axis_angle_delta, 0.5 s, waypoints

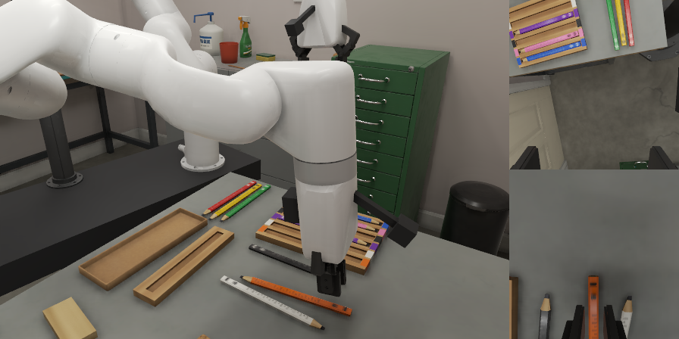R 686 69 63, 12 4 -99, 33 -94 0, 17. L 400 405 246, 13 -14 -98, -99 -1 -13, 89. Camera 929 -317 432, -64 63 -43, 70 71 0

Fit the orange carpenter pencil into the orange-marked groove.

right position: -5.0 -1.7 -2.0; rotation: -0.28 -0.93 0.24 0.5
left position: 0.0 0.0 0.0
